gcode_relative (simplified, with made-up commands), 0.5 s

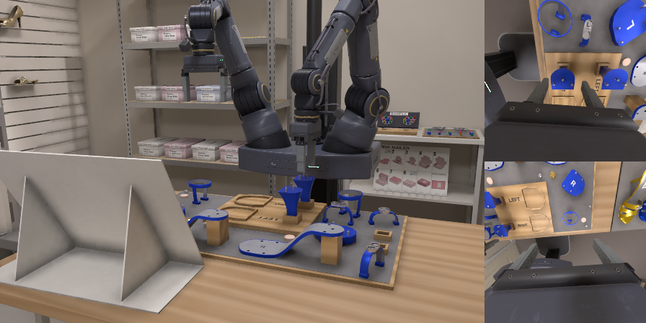R 392 -211 1108, 0 0 -100, 0 -100 0, 110. L 386 92 929, 0 0 -100, 100 -8 0, 65. Base. Camera 1524 409 1199, -89 -40 -22, -40 91 -2

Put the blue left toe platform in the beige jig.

T1 G91 G1 X0.2 Y0.3 Z0.0
T2 G91 G1 X42.1 Y28.2 Z0.9 A0.3 B-0.1 C-34.4 S95.0
